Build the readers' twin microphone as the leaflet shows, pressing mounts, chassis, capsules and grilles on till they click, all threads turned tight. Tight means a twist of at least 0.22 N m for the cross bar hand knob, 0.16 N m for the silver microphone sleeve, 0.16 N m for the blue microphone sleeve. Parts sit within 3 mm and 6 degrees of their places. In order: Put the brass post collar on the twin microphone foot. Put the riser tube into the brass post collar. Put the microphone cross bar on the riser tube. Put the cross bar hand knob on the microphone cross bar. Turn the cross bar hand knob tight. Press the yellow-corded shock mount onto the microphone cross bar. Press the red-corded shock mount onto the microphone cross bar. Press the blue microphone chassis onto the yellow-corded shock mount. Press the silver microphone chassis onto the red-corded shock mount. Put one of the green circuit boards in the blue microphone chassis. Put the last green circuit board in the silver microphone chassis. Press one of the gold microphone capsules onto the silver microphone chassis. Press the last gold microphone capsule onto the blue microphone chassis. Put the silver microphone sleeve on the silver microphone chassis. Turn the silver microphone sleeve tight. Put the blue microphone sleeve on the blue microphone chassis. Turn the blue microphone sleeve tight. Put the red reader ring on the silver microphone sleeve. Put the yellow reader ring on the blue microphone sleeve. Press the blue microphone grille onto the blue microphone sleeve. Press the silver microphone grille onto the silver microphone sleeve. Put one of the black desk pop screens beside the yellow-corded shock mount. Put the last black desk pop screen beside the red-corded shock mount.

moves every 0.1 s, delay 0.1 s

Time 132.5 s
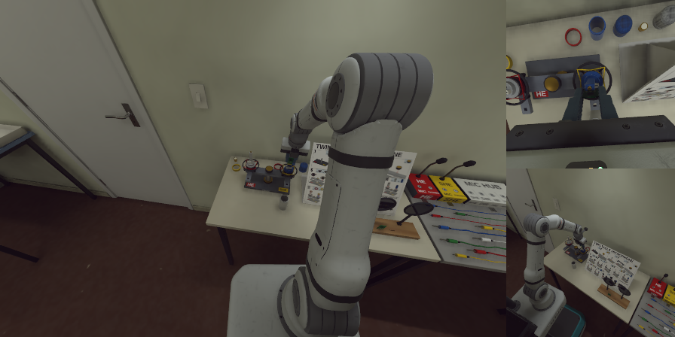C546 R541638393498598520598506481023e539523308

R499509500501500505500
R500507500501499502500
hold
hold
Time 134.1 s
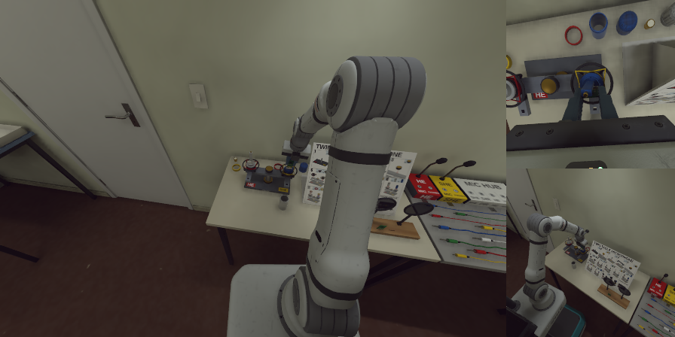C546 R542641393497598520598506482023e539524310

R499505500499500495500
R499505500499500495500
hold
R499502500
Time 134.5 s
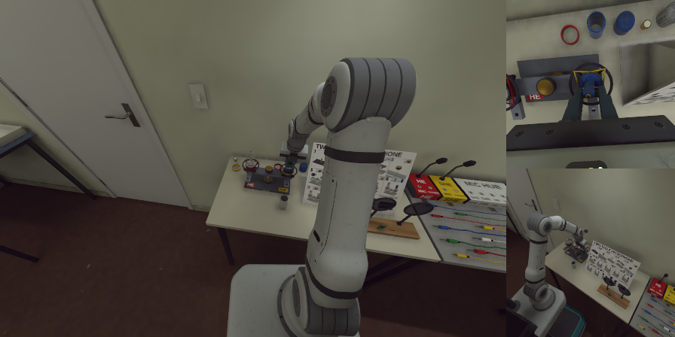C546 R541643393504598519598500482023e538524311

hold
hold
R500501500500506500500
R500500500501511500500
R500500500501509500500
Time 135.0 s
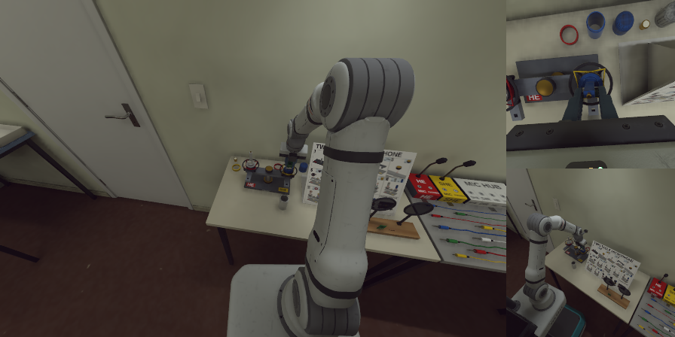C546 R541643393505598519597500477023e537524311

hold
hold
R500500500500501500509
hold
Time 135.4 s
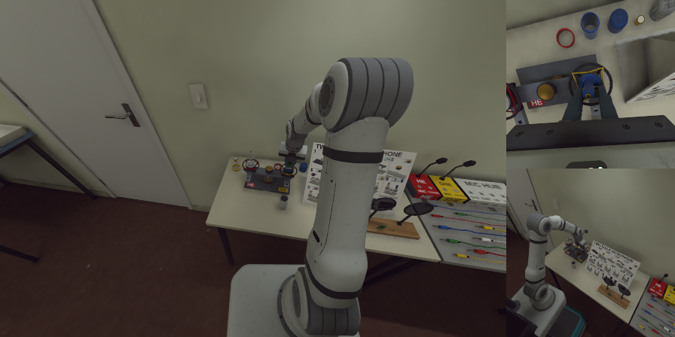C546 R541643393506598519596500472023e537524311

hold
hold
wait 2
R500489499
R500478499
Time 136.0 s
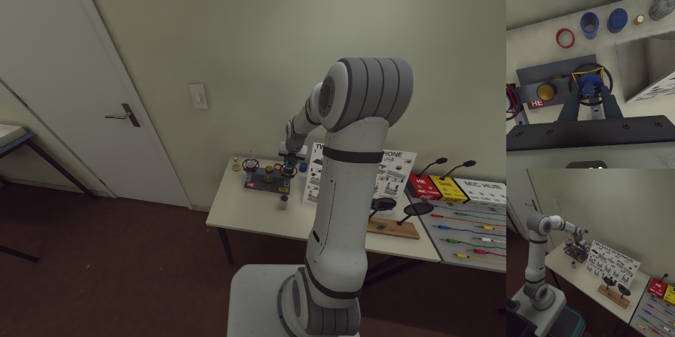C546 R541643393506598519596500471032e537524310

R500472499
R501476498
R506483490500499500500
R512491479
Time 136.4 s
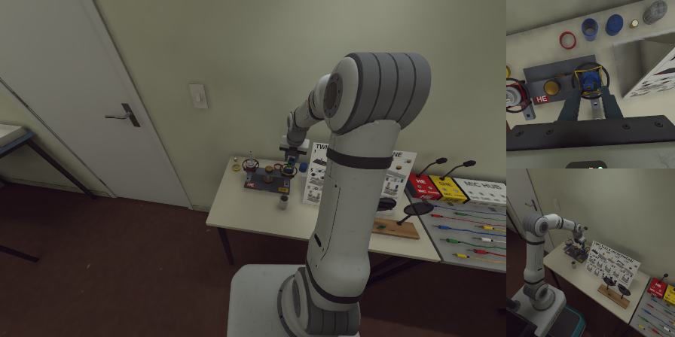C546 R541633393506598519596500471032e537521304

R521497465501498500500
R528500456
R534503451501498500500
R537506452
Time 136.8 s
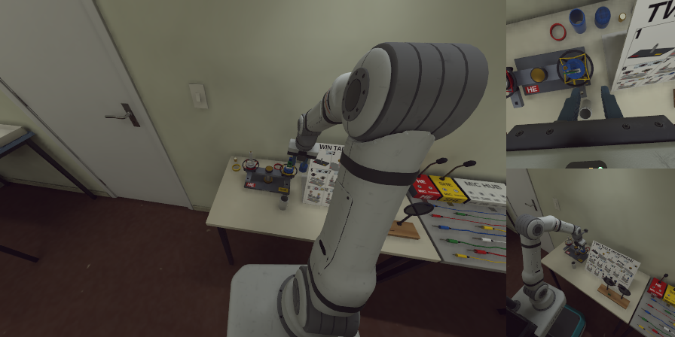C546 R551631378505598521597500474032e540516291

R540510455500498499500
R542512459500498499503
R544514462
R546517465500499499500
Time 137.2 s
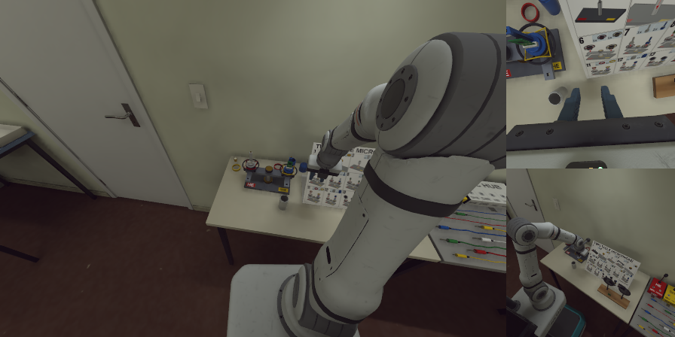C546 R567635360505597522597501476032e544514282

R548519468501498499500
R549521471501498499500
R550522473501498499500
R551524474500498499503
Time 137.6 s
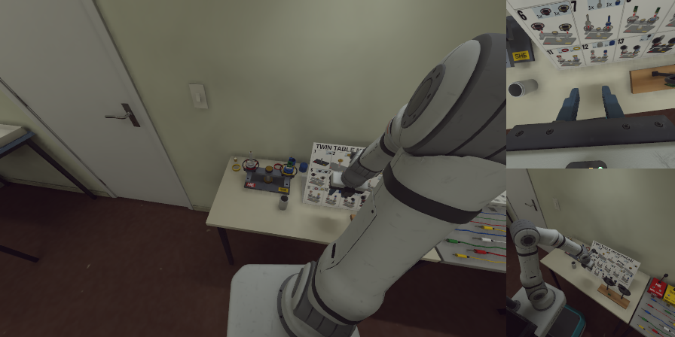C546 R586643348504597524598501479035e552515284

R551523475500498499500
R552522475500498499500
R553521476501498499500
R553521478
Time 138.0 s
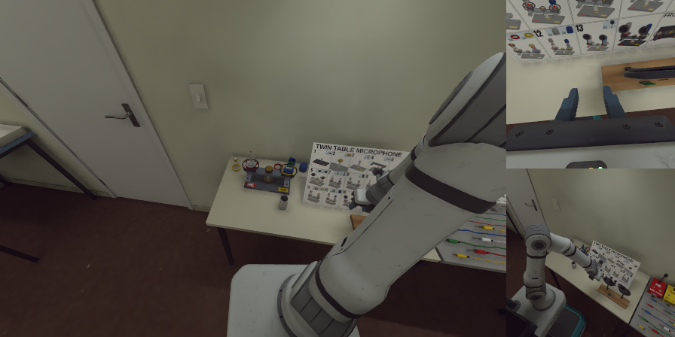C546 R607652337504597525598501482038e566519287

R554521483500499499500
R553521489500499499500
R545518495
R532513499500499500500
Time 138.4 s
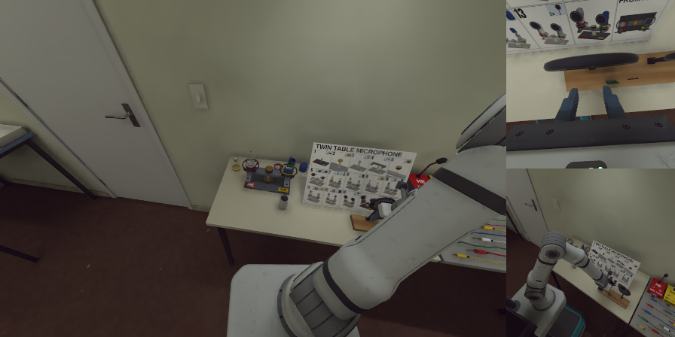C546 R628661331504596526599500484038e583527289

R517506500
hold
hold
hold
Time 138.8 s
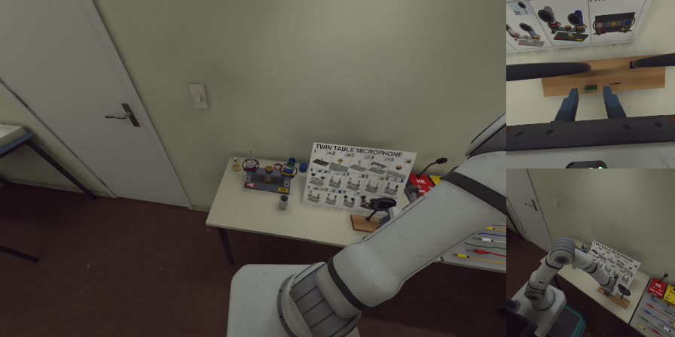C546 R635663331504597526599501484038e586529290

R500500501
hold
R500500501
hold
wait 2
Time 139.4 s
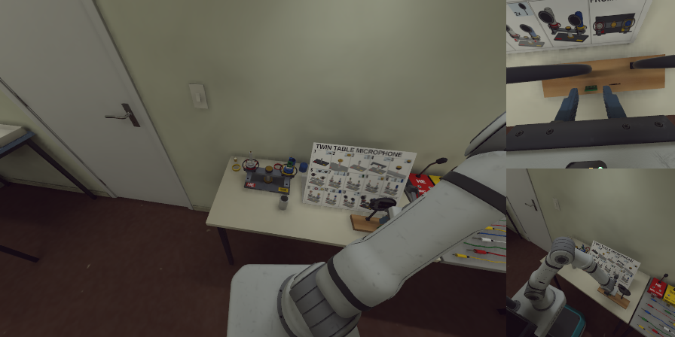C546 R635663331504597526599500484038e586529290

R500506500
R500513500
R500520500
R500523500
R500521500
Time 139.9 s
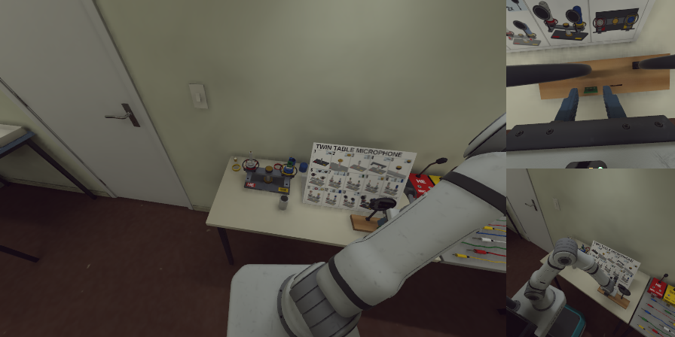C546 R635669331504597526599500484038e591533293

R500517500
R500509500499500500500
hold
hold
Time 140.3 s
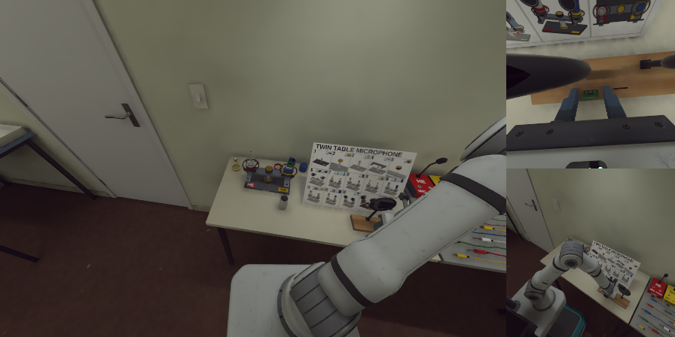C546 R635675331504597525599500484038e593536294

R500500500500500500482
hold
hold
hold
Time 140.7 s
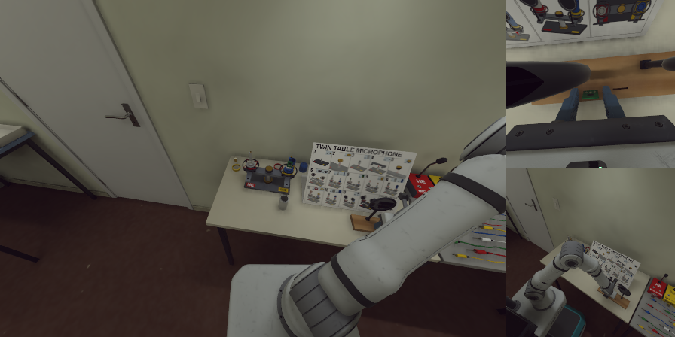C546 R635675331504597525599500484028e593536294

hold
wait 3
R500493500
R499486500
R494483499
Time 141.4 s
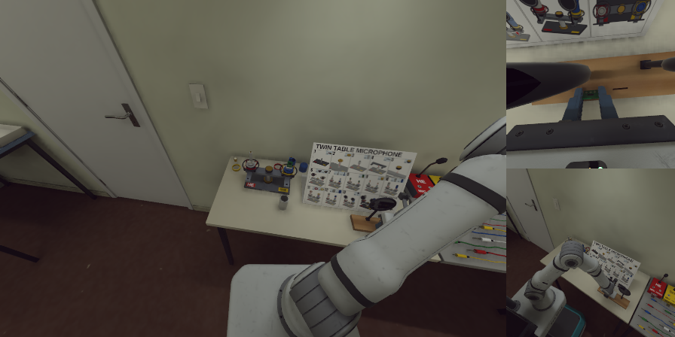C546 R635673331504597525599500484023e592534293

R487485499
R472487501
R457486502
R447485505
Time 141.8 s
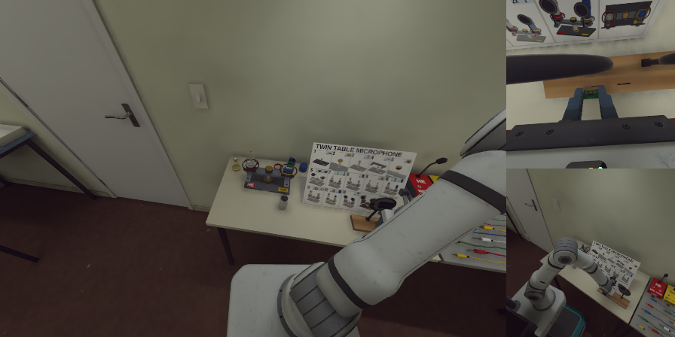C546 R627667331504597525599500484023e583528292

R444485508500500501500
R445486513
R445486516499501501500
R446486520
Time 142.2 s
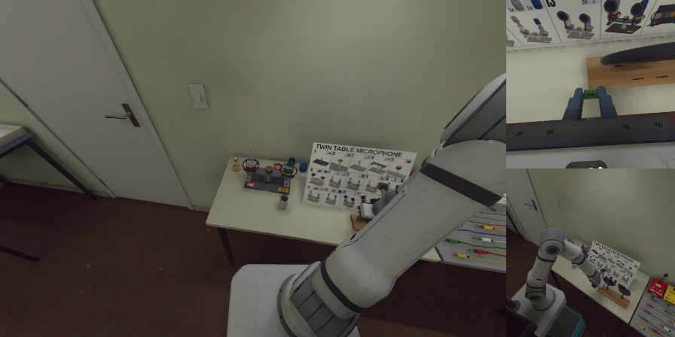C546 R604661335504597525599500484023e567521291

R447487523
R449487527
R451487529
R452487532
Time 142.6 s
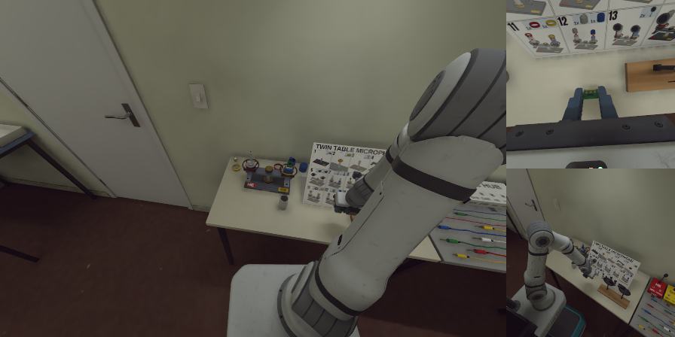C546 R583656345504597524599500483023e554518291

R453487534499500501500
R453487536
R454487537
R454488537
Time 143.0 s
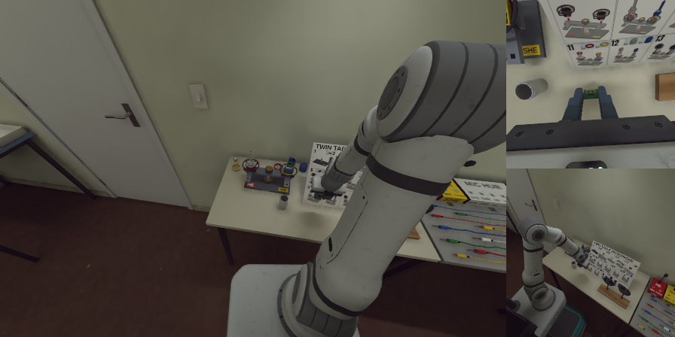C546 R564651358504597522599500483023e545517294

R454488537
R454489536500501501500
R453489535
R452489533499500501500
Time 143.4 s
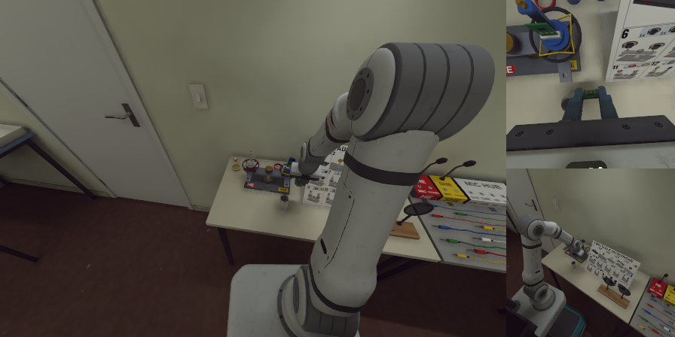C546 R545646372504597522598500482023e538518299

R451489532
R450489530
R450489529
R449489528
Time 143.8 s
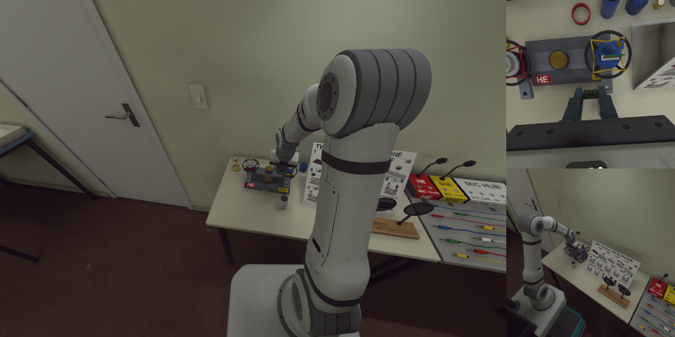C546 R525642385504598521598500482023e530521305

R449489527500501500500
R450489527
R453489527500500501500
R462491524
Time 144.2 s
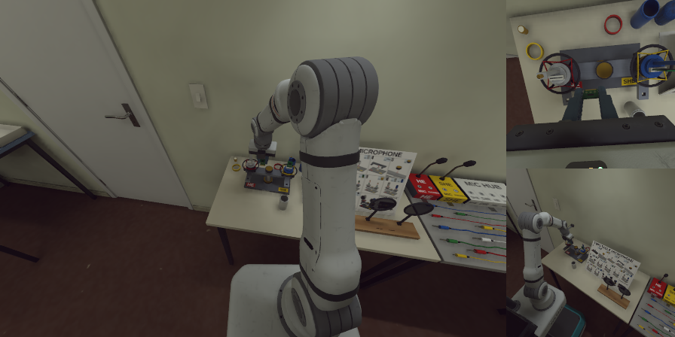C546 R504637396505598521598499481023e522526311

R473494518500500501500
R486497510
hold
hold
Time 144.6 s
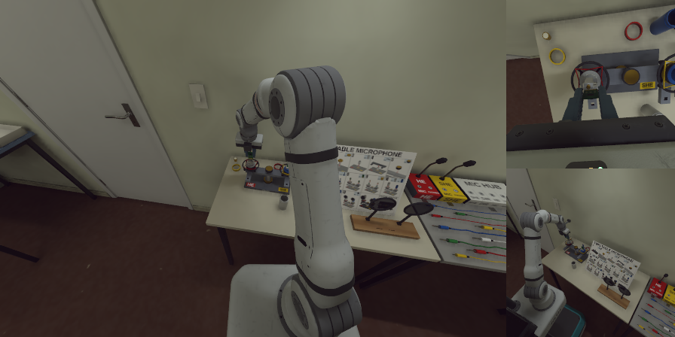C546 R494635402504598520598500481023e518528315

hold
hold
hold
hold
R500500499
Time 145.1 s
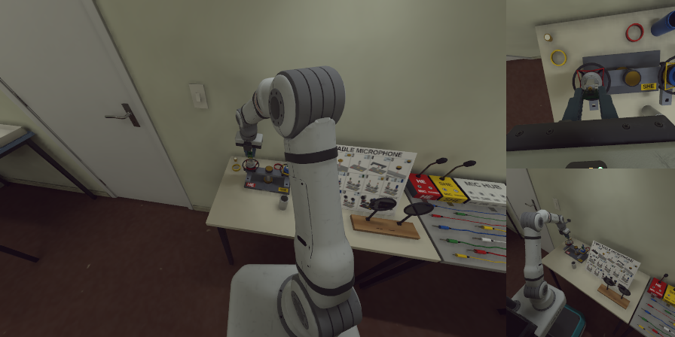C546 R494635402503598521598500481023e518528315

hold
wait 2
R500505499500500503500
R500509500500501506500
R500512500500501508500
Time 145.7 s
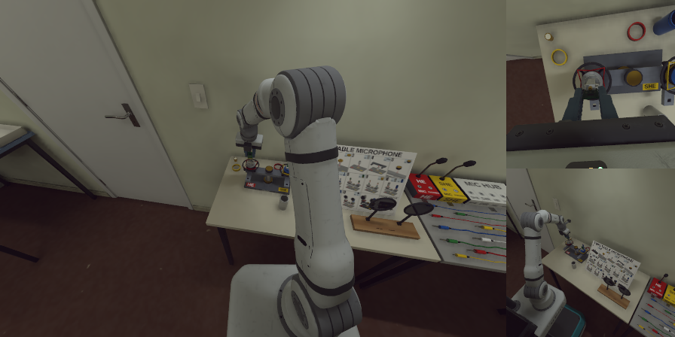C546 R494637402500598521598504481023e519528315

R499511501500501508500
R499509500500500505500
R500506500500499502500
R500503500500499500500
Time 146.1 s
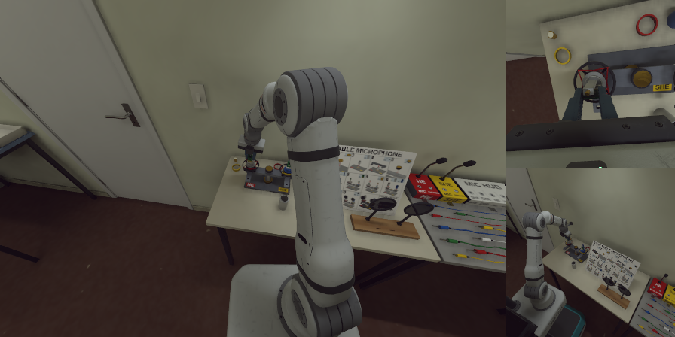C546 R494641402492598521597512481023e520529317

hold
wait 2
R501501502
R502501502
R502501503500500499500
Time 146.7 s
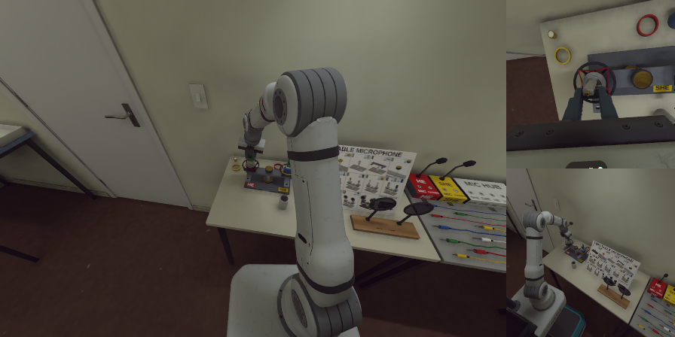C546 R494641402493598520598511481023e520530317

R502501501500500498500
R502500500500500498500
R503500499500500498500
R504500499500500497500
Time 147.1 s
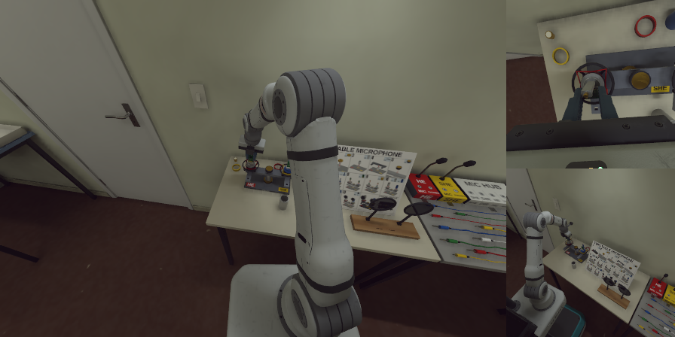C546 R495641402495598520598509481023e520530317

R503501499
R502502499500500498500
R501503499499500496500
R500505500498500495500
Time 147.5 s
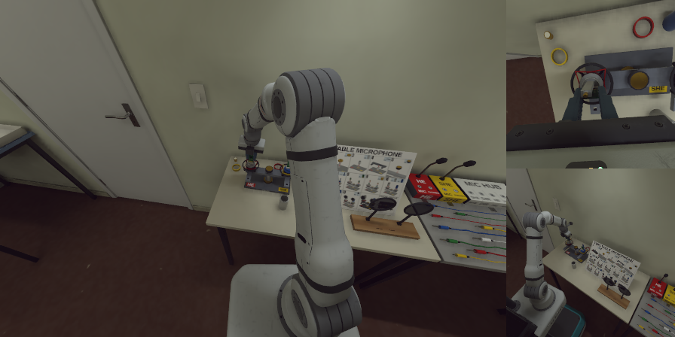C546 R495641402498598520598506481023e519530318

R499506500498500495500
R499505500499500495500
hold
hold
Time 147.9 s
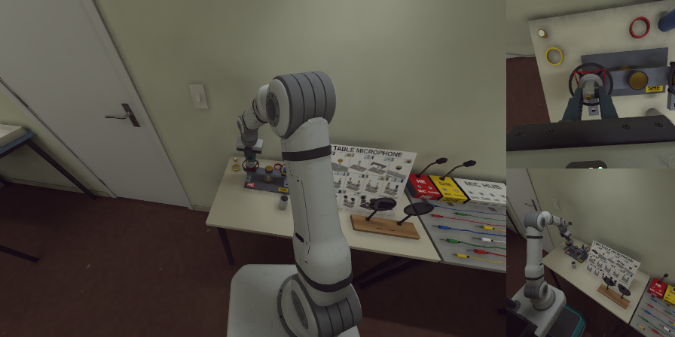C546 R495643402504598518598500481023e517531319

hold
R500501500500495500500
R500500500500490500500
R500500500500491500500
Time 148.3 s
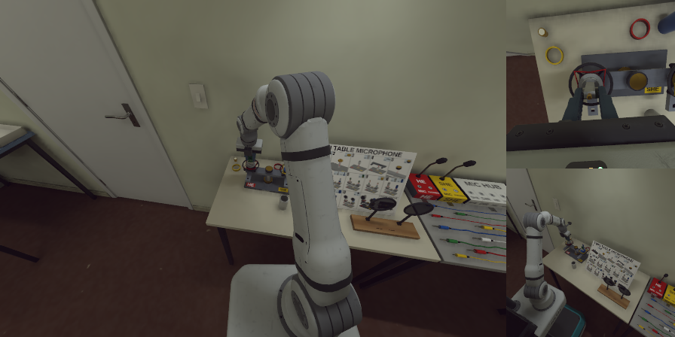C546 R494643402503598519599500488023e517531319

hold
hold
R501500500500499500510
R501500500500499500509
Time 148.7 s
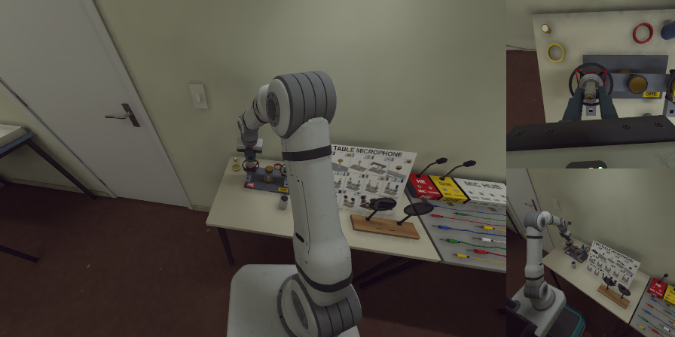C546 R494643402502598519600500491023e518531319

hold
hold
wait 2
R500489500
R499479500
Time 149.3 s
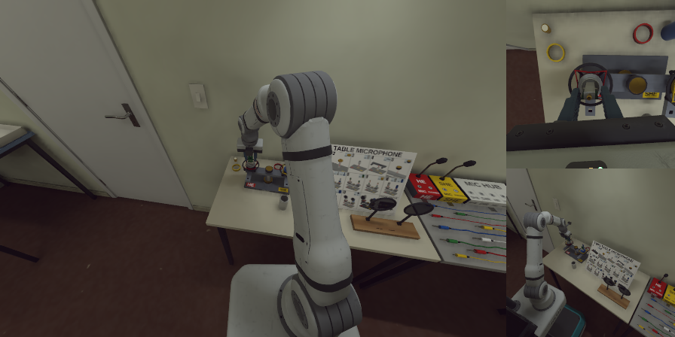C546 R495643402502598519600500492032e518531318

R500470499
R499470501
R495473511500501500500
R488480523
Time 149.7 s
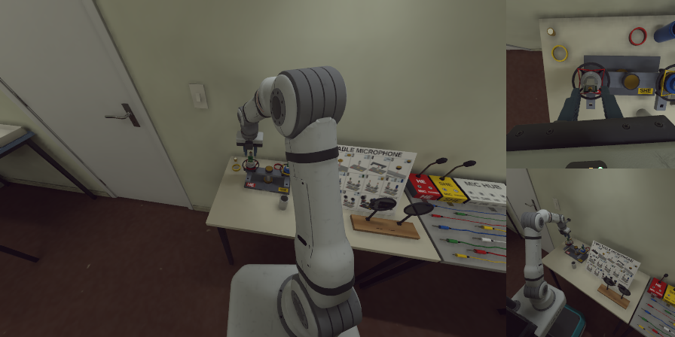C546 R494631403502598519600500491032e519528315

R481492536500501500500
R476502544500502500503
R475516544501502500500
R476529540
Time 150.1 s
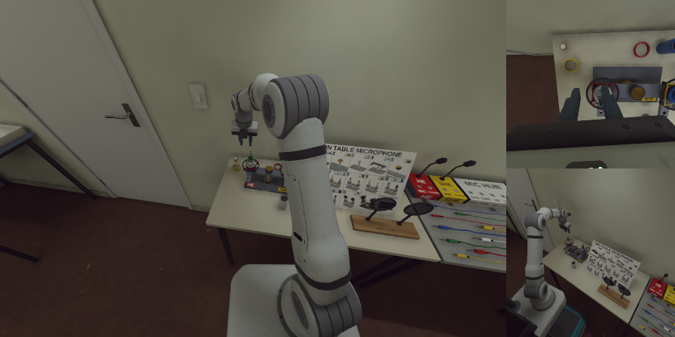C546 R486629418502598519599500489035e513539327

R479540533501501500500
R481546528
R484549523501501500500
R485551521501502500500
